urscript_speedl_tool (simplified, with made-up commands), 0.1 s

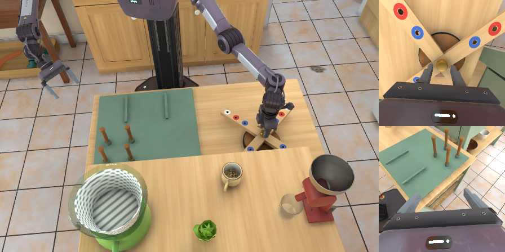R -594 1078 980, 55 71 -45, -58 -6 -81, 110. L 291 1165 790, 0 100 0, 14 0 -99, 44. Camera 1268, -3 82 58, 100 3 0

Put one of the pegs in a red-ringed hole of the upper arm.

right: speedl(in_tool([0.000, 0.000, 0.000, 0.00, 0.00, 0.00]), a=5)
right: rq_move(0)
left: speedl(in_tool([-0.092, 0.027, -0.108, -0.18, 0.16, 0.40]), a=5)
left: rq_move(143)
